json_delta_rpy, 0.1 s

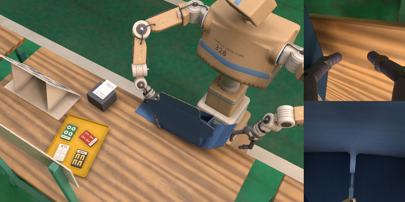R 416 -145 862, -6 75 -66, -100 -8 -1, 126, tips 0 -88 137, 0 84 139. L 382 235 932, 26 -40 -88, -8 90 -43, 39, tips 0 28 146, 0 -27 147. Base. Camera 1230 369 2333, -46 -36 -81, -61 79 0

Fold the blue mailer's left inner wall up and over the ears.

{"right": {"position": {"x": 0.4, "y": -0.6, "z": -0.3}}, "left": {"position": {"x": 4.6, "y": -4.3, "z": 6.4}, "rotation": {"roll": 2.4, "pitch": 0.5, "yaw": -0.1}, "grip": 0.32}}
